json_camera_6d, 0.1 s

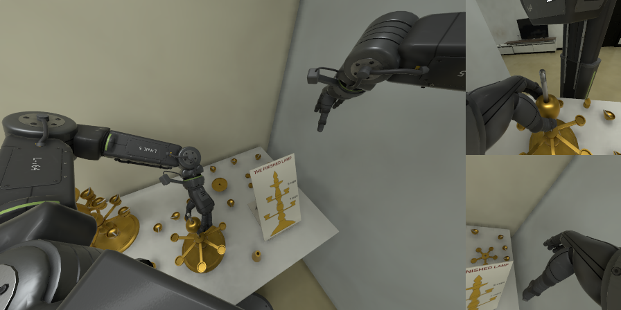R 238 -102 426, 0 70 72, 32 -68 66, 81, tips 13 -10 103, 18 89 104, 3 90 105, -11 90 102, -24 88 86. L -114 211 469, -30 91 28, -83 -40 39, 36, tips 12 -12 104, 20 -62 106, 5 -61 105, -9 -36 47, -18 -35 42. Base. Camera 1440, 0 -70 -72
{"right": {"position": [0.238, -0.102, 0.426], "rotation": [-0.949, -0.226, 0.222, 0.317, -0.679, 0.662], "gripper": 0.081, "thumb": [0.013, -0.010, 0.103], "index": [0.018, 0.089, 0.104], "middle": [0.003, 0.090, 0.105], "ring": [-0.011, 0.090, 0.102], "little": [-0.024, 0.088, 0.086]}, "left": {"position": [-0.114, 0.211, 0.469], "rotation": [-0.471, 0.118, -0.874, -0.830, -0.396, 0.394], "gripper": 0.036, "thumb": [0.012, -0.012, 0.104], "index": [0.020, -0.062, 0.106], "middle": [0.005, -0.061, 0.105], "ring": [-0.009, -0.036, 0.047], "little": [-0.018, -0.035, 0.042]}, "base": [0.000, 0.000, 0.000]}

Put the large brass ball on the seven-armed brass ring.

{"right": {"position": [0.238, -0.102, 0.425], "rotation": [-0.949, -0.226, 0.222, 0.317, -0.680, 0.662], "gripper": 0.081, "thumb": [0.013, -0.010, 0.103], "index": [0.018, 0.089, 0.104], "middle": [0.003, 0.090, 0.105], "ring": [-0.011, 0.090, 0.102], "little": [-0.024, 0.088, 0.086]}, "left": {"position": [-0.114, 0.249, 0.508], "rotation": [-0.473, 0.127, -0.872, -0.830, -0.397, 0.392], "gripper": 0.022, "thumb": [0.016, -0.037, 0.099], "index": [0.018, -0.049, 0.103], "middle": [0.005, -0.049, 0.101], "ring": [-0.009, -0.036, 0.047], "little": [-0.018, -0.035, 0.042]}, "base": [0.000, 0.000, 0.000]}
